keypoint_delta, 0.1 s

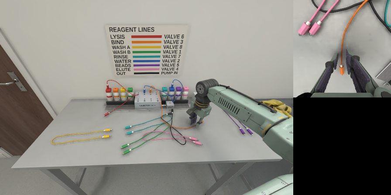R 282 490 428, 6 100 3, -45 0 89, 23. Base. Head 6 36. Camera 1364, 0 58 81, 100 0 0

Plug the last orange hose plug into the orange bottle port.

R500500500502499496498499504 E500501
